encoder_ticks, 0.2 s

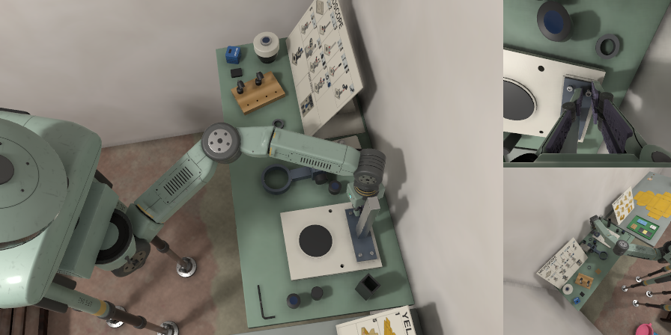R joints -60 104 102 66 68 82 -126, 806 273 53, 5 -8 -100, 85 53 0, 15. Torso joints 599. Base. Camera 708 -187 1295, -18 39 -90, 97 21 -10
1370,3233,3211,2801,2819,2980,615,15,599,0,0,2048

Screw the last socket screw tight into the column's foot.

1370,3233,3210,2801,2818,2981,616,7,599,0,0,2048
